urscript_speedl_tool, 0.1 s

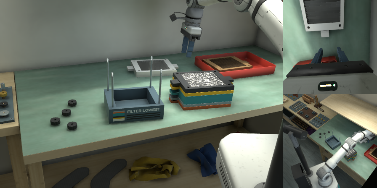R 210 433 1290, -10 99 -3, -23 1 97, 48. Camera 1302, 1 45 90, 100 -3 0

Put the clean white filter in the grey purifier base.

speedl(in_tool([0.159, -0.046, 0.042, 0.06, 0.00, 0.08]), a=5)
rq_move(143)
